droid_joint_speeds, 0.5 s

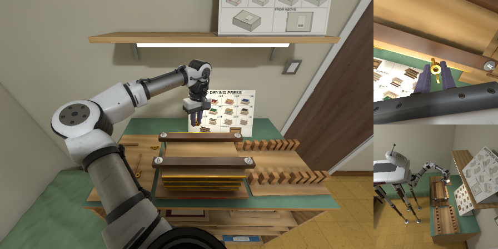R joints -49 111 80 100 -113 -96 -85, 719 -42 251, 0 1 -100, -50 86 1, 20. Torso joints 670. Base. Head 0 39. Camera 256 0 613, 78 0 -63, 0 -100 0

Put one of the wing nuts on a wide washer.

[0.65, -0.03, 0.07, -0.18, 0.06, 0.01, -0.46, 1.00, -0.001, 0.000, 0.000, 0.000, 0.00, 0.00]
